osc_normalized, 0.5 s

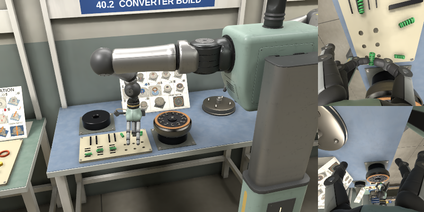R 431 -71 180, -2 34 -94, -100 0 2, 119, tips 0 -69 145, 23 103 129, 0 67 147, -23 103 129. L 352 464 66, -8 2 -100, 96 -25 -9, 8, tips 0 15 129, 23 -88 140, 0 -11 130, -23 -86 141. Base. Camera -803 591 827, 86 -19 -47, -22 -97 -2

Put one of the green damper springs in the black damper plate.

[0.000, 0.000, 0.000, 0.000, 0.000, 0.000, -0.88, 0.000, 0.000, 0.000, 0.000, 0.000, 0.000, 0.000, 0.000, 0.000, 0.000, 0.000, 0.000, 0.116, -0.398, 0.416, 0.017, 0.048, -0.477, 1.00, 0.000, 0.000, 0.000, 0.000, 0.032, 0.023, 0.000, 0.000, 0.000, 0.000, 0.018, 0.004, 0.000, 0.000, 0.000]
